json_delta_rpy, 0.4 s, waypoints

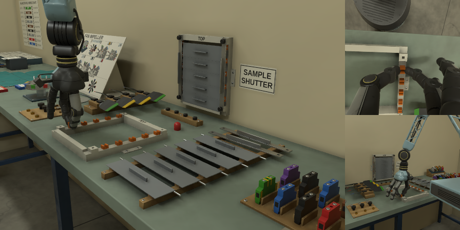R 428 277 894, -1 6 -100, -18 98 6, 8, tips 0 -17 175, 30 95 176, 0 15 178, -30 94 176. Camera 214 -790 1225, 46 84 -29, 88 -48 0

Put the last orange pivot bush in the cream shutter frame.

{"arm": {"position": {"x": -0.1, "y": 0.8, "z": -4.2}, "grip": 0.00, "thumb": {"thumb_x": 0.0, "thumb_y": 10.7, "thumb_z": -4.0}, "index": {"index_x": 0.0, "index_y": -0.4, "index_z": 0.2}, "middle": {"middle_x": 0.0, "middle_y": -16.8, "middle_z": -6.8}, "ring": {"ring_x": 0.0, "ring_y": 0.6, "ring_z": 0.2}}}
